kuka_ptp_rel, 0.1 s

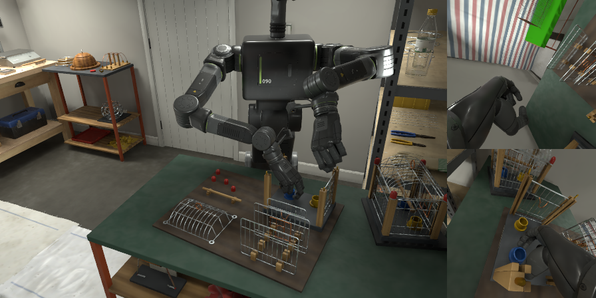R joints 66 23 -92 94 -119 49 -148, 417 47 52, -20 4 -98, 67 74 -10, 38, tips 15 20 124, 24 73 125, 6 73 125, -10 40 63, -22 39 56. L joints 100 16 -99 63 65 -68 15, 661 132 298, 15 48 -86, -89 45 10, 5, tips 17 -33 106, 18 -61 108, 7 -44 74, -10 -41 66, -22 -39 60. Torso joints 388. Base. Camera 1421 -65 757, -88 -11 -47, -10 99 -4

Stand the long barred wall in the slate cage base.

R: PTP_REL {A1 0.15, A2 0.10, A3 0.07, A4 0.07, A5 0.22, A6 0.09, A7 -0.11}
R: GRIP(37.7)
R: SET_ring({ring_x 0.0, ring_y 0.0, ring_z 1.6})
R: SET_little({little_x 0.7, little_y 0.0, little_z 1.5})
L: GRIP(5.3)
